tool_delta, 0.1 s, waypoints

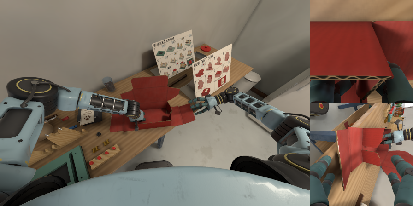R 247 569 343, -87 48 -11, -48 -88 -6, 104, tips 18 -60 131, 19 60 131, -19 60 131, -19 -60 131. L -112 630 300, -3 97 25, -99 0 -11, 0, tips 18 5 129, 19 -9 128, -19 -6 128, -19 9 130. Base. Head -5 56. Camera 650, 0 83 56, 100 0 0

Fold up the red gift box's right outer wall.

R499519565494500500499t500500500i500500499m500500500r500500500 L503500511500501500500t501492496i500512495m500509496r500487494 B500500500 E502500
